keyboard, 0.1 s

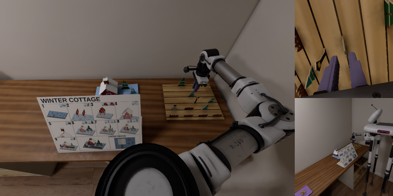R 290 567 505, 0 100 -1, -2 1 100, 18. Base. Head 0 53. Camera 664, 0 80 61, 100 0 0

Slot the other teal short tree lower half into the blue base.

> f9
